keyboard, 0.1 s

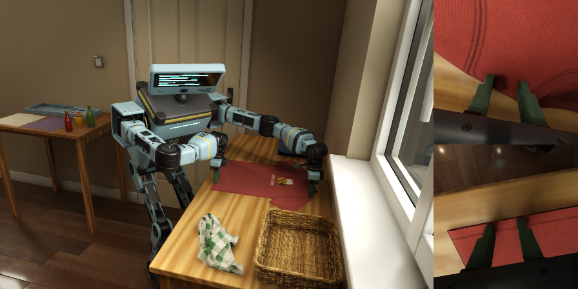R 20 720 1366, 0 100 -1, 21 1 98, 32. L 454 723 1262, 1 100 0, 24 0 97, 34. Base. Camera 1508, 1 37 93, 100 -3 0

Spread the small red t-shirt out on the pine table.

R> f1 L> f1 x3
